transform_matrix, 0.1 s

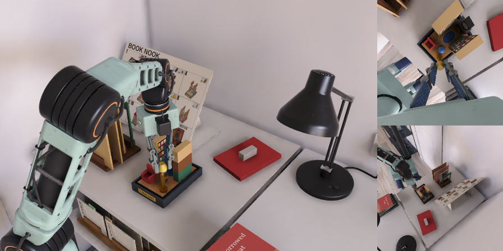R 396 105 135, 0 0 -100, 98 -20 0, 24. Base. Camera -19 -599 817, 48 67 -57, 80 -60 -3
matrix: 0.200 0.980 0.001 0.396 0.980 -0.200 0.001 0.105 0.001 0.001 -1.000 0.135; gripper: 0.024
base: 0.000 0.000 0.000

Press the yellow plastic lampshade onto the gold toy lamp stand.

matrix: 0.199 0.980 0.000 0.395 0.980 -0.199 0.004 0.106 0.004 -0.001 -1.000 0.133; gripper: 0.000
